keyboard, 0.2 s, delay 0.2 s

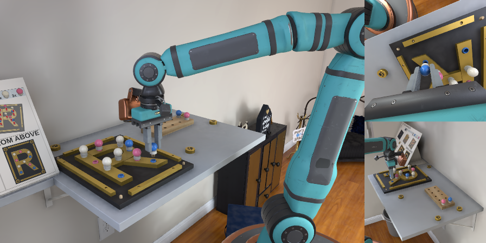R -83 357 793, 0 100 0, -73 0 -68, 24. Camera 437, 0 33 94, 100 -1 0

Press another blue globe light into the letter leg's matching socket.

> f7 x24
